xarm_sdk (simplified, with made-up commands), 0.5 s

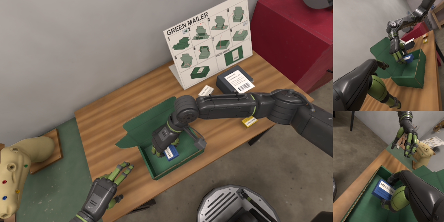R 478 60 105, 0 0 -100, 13 99 0, 42, tips 16 17 124, 23 75 125, 6 74 125, -10 43 56, -22 42 51. L 467 246 153, 24 -44 -87, -43 75 -50, 96, tips 15 12 123, 24 -105 125, 7 -106 125, -10 -41 66, -21 -40 60. Base. Camera 291 74 729, 46 -15 -88, -58 -80 -17
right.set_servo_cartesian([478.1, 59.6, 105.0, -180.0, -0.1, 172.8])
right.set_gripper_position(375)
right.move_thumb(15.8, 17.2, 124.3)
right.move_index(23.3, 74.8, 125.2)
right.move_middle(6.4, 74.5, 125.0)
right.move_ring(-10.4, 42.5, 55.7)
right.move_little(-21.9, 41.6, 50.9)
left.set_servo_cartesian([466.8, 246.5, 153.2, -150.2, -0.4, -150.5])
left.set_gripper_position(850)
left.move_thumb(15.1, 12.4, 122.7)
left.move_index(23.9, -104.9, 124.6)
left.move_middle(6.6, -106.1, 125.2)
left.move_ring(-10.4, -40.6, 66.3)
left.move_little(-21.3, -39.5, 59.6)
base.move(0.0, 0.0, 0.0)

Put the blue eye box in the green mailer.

right.set_servo_cartesian([486.3, 88.6, 33.4, -180.3, 0.1, 172.6])
right.set_gripper_position(244)
right.move_thumb(16.1, 30.3, 122.2)
right.move_index(23.2, 68.1, 124.2)
right.move_middle(5.9, 67.9, 123.3)
right.move_ring(-10.6, 42.8, 55.3)
right.move_little(-21.3, 41.1, 51.2)
left.set_servo_cartesian([466.7, 245.7, 153.6, -150.2, -0.4, -150.5])
left.move_thumb(15.1, 12.6, 122.6)
left.move_index(24.1, -106.2, 124.4)
left.move_middle(6.6, -106.3, 125.2)
left.move_ring(-10.4, -40.8, 66.5)
left.move_little(-21.0, -39.5, 59.7)
base.move(0.0, 0.1, 0.0)
